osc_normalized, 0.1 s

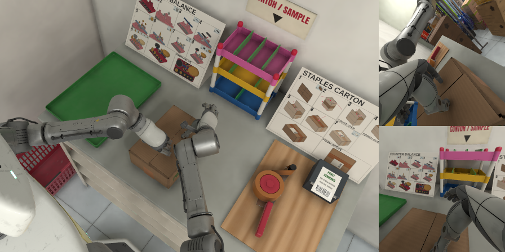R 682 75 945, 5 58 -82, 99 4 9, 104, tips 7 -24 126, 25 125 128, 6 126 127, -11 127 123. L 514 88 941, 32 -6 -95, -4 100 -8, 30, tips 14 -19 132, 16 -83 135, 7 -47 80, -11 -43 71. Base. Camera 123 -284 2024, 42 28 -86, 64 -76 6

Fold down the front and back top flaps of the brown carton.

[-0.005, -0.063, 0.057, -0.008, -0.007, 0.024, -1.00, 0.000, 0.022, 0.010, 0.000, -0.021, 0.010, 0.000, -0.020, 0.011, 0.000, -0.020, 0.011, 0.000, 0.000, 0.000, 0.000, 0.000, 0.000, 0.38, 0.001, -0.002, 0.007, 0.000, 0.000, 0.000, 0.000, 0.000, 0.000, 0.000, 0.000, 0.000, 0.000, 0.000, 0.000]
